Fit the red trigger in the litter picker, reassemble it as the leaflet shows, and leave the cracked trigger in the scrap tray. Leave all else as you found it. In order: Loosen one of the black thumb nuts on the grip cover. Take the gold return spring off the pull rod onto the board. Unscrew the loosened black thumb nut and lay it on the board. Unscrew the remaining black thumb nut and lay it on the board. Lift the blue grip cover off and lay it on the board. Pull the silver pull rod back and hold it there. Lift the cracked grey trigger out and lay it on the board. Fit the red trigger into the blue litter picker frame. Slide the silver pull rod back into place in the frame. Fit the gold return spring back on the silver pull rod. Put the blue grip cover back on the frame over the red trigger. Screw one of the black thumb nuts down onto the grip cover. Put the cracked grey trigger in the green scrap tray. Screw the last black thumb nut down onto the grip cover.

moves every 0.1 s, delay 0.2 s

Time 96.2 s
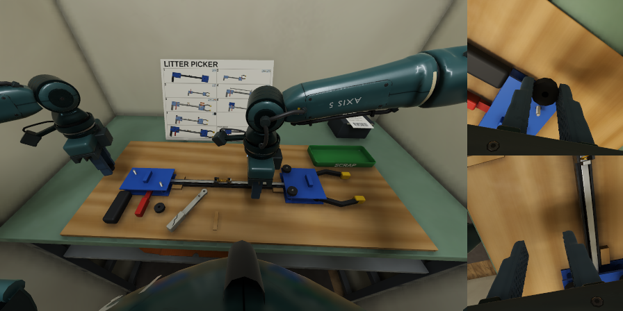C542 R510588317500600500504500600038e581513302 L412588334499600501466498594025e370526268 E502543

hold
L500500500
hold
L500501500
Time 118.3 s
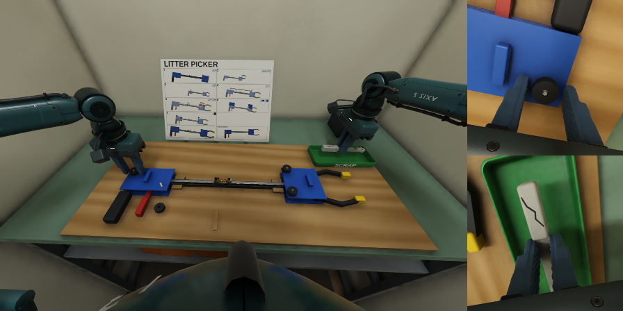C542 R588596362496600501501499600013e607529289 L422595338499600502400499496037e376529279 E502543

R499513500 L525491474500444500500e499493497
R499506500 L529497469500446500500e501495500
R500501500500500500513 L531500468499448499500e502495502
L531500468500449499500
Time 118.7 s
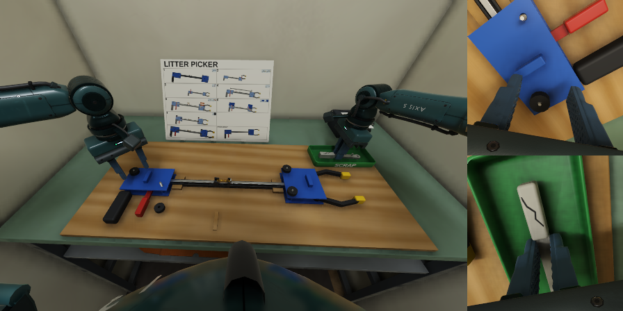C542 R588603362496600500502500600013e606532290 L430588329499600502433501426049e375525277 E502543

L530501469500448500500
L526505473499446500500
L520512479499444499500e507497509
L511520488500443499500e505501507
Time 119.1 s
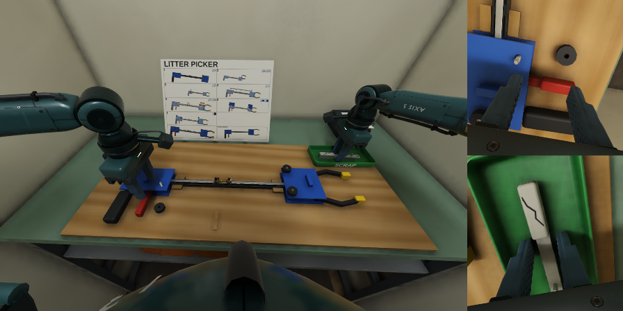C542 R588603362496600500502500600026e606533290 L443588316499600502501502400049e377523279 E502543

L504522495500448499500e503505505
L501515499500468500500
L500506500500488500500
hold
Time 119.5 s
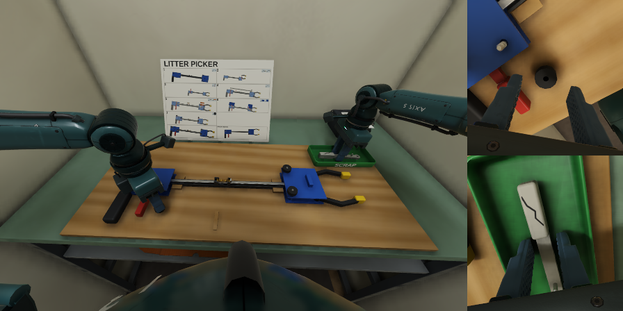C542 R588603362496600500502500600026e607533290 L447596312500600502570501428049e379524283 E502543

hold
R498484499 L500506500500501500488
R495469496500500500534 L500514500
R484468484 L500518500
